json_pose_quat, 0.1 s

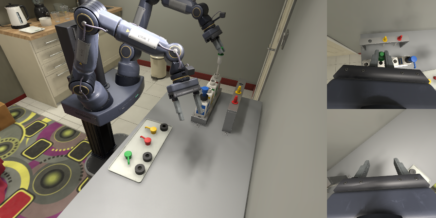R 611 -220 266, 50 -36 -79, -58 -81 0, 72. L 599 252 335, 65 -11 -75, -17 -99 0, 16. Base. Camera 766 -763 722, -35 71 -62, 90 44 0
{"right": {"position": [0.611, -0.220, 0.266], "rotation": [0.101, 0.900, -0.289, 0.310], "gripper": 0.072}, "left": {"position": [0.599, 0.252, 0.335], "rotation": [0.028, 0.933, -0.080, 0.349], "gripper": 0.016}, "base": [0.000, 0.000, 0.000]}

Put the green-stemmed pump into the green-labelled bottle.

{"left": {"position": [0.585, 0.246, 0.328], "rotation": [0.029, 0.934, -0.081, 0.347], "gripper": 0.000}}
